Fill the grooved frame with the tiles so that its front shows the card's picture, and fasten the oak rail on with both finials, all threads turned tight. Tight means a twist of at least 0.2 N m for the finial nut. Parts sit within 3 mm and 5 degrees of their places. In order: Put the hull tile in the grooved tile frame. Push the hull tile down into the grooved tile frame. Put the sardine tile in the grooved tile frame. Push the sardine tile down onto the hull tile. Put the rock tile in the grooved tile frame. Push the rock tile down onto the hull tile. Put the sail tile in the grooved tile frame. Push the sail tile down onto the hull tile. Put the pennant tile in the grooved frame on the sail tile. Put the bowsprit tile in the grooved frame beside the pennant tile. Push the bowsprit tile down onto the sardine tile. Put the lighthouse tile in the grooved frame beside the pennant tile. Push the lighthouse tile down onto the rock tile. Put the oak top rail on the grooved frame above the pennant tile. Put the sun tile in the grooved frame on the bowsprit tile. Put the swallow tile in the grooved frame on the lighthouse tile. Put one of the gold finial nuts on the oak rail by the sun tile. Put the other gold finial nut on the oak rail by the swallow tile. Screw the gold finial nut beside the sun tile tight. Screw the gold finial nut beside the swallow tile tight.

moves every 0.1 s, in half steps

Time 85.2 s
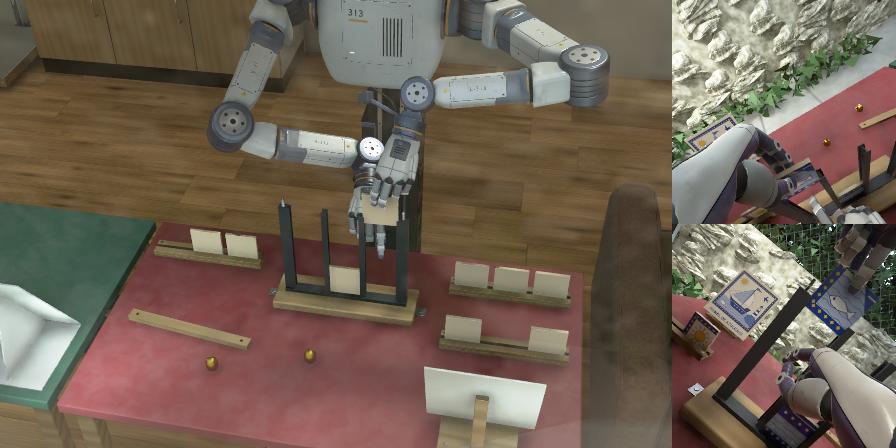C540 R511823614498587450497450413000t533578595i529610621m505541564r490537559l478537554e432768656 L514778601480598502525503597003t515462625i523444626m506445625r490457556l478459551e613722623

hold
hold
L502514501496498486500
L502532501493498476500e454494479
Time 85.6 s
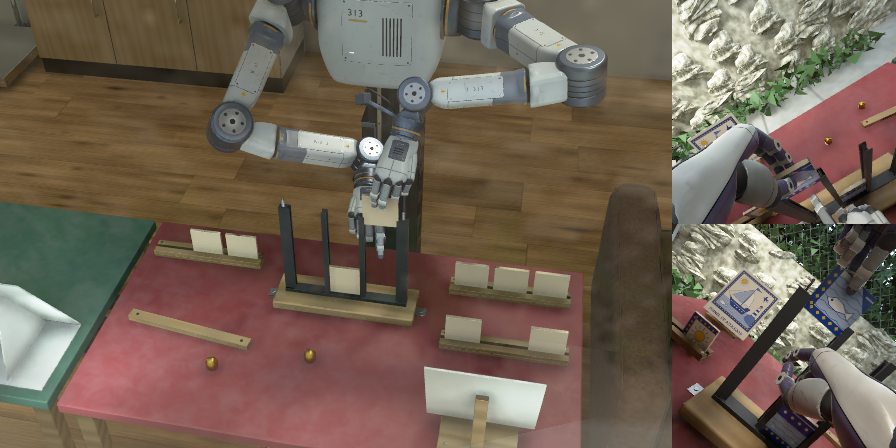C540 R511823614498587450497450413000t533578595i529610621m505541564r490537559l478537554e432768656 L514779601485599501525503597003t515462625i523444625m506444625r490457556l478459551e612722622

L497556501493500476500e455506477
L497566498495500484500e468518484
L500564500
L504548500
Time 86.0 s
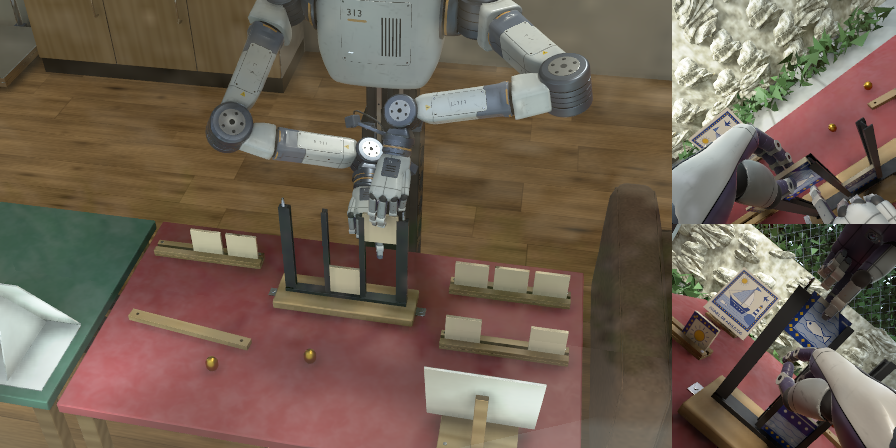C540 R510823614498587450497450413000t533578595i529610621m505541564r490537559l478537554e433768656 L514791601494600498525503597003t515462625i523444625m506444625r490457556l478459551e604725619

L502528501500500500500
L502516501t500493498i500503499m500504498
Lt500498500i500501500m500501500
Lt500501500i500499500m500499500
